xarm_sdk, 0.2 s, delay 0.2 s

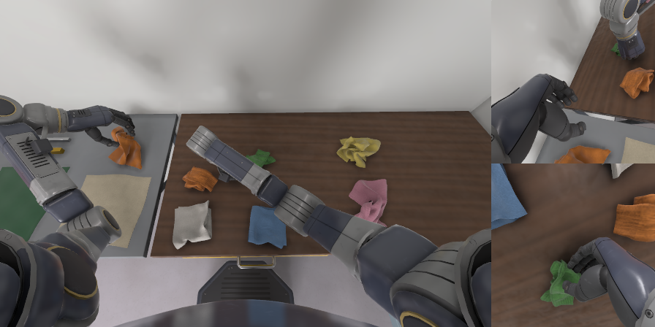R 478 1 842, 36 -78 -51, -22 46 -86, 22, tips 15 28 124, 21 66 125, 4 66 126, -13 66 122, -28 68 110. L 495 372 1002, 15 -19 -97, -61 75 -25, 40, tips 15 -19 125, 21 -74 126, 4 -75 125, -12 -75 122, -28 -77 109. Base. Head 0 57. Camera 103 2 1471, 54 0 -84, 0 -100 0
right.set_servo_cartesian([478.4, 0.9, 842.1, -120.7, -0.3, -154.8])
right.set_gripper_position(199)
right.move_thumb(14.8, 28.1, 124.4)
right.move_index(20.8, 65.6, 125.2)
right.move_middle(3.9, 65.5, 125.5)
right.move_ring(-12.5, 66.1, 121.5)
right.move_little(-27.8, 67.8, 109.5)
left.set_servo_cartesian([495.3, 372.0, 1001.6, -165.8, -0.3, -141.2])
left.set_gripper_position(352)
left.move_thumb(15.2, -19.5, 124.8)
left.move_index(20.6, -73.8, 125.8)
left.move_middle(3.8, -74.6, 125.4)
left.move_ring(-12.2, -75.3, 121.9)
left.move_little(-27.9, -77.1, 109.3)
base.move(0.0, 0.0, 0.0)
head.move(-0.1, 57.4)

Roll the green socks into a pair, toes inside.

right.set_servo_cartesian([473.7, 9.5, 843.7, -123.2, -0.3, -154.8])
right.set_gripper_position(197)
right.move_thumb(14.9, 27.6, 124.1)
right.move_index(20.8, 65.5, 125.2)
right.move_middle(3.6, 65.4, 125.4)
right.move_ring(-12.5, 66.2, 121.5)
right.move_little(-27.7, 68.0, 109.5)
left.set_servo_cartesian([495.3, 372.1, 1001.6, -165.8, -0.3, -141.2])
left.set_gripper_position(348)
left.move_thumb(15.3, -19.5, 124.8)
left.move_index(20.6, -74.0, 125.9)
left.move_middle(3.8, -74.5, 125.1)
left.move_ring(-12.2, -76.1, 121.8)
left.move_little(-27.8, -77.6, 109.3)
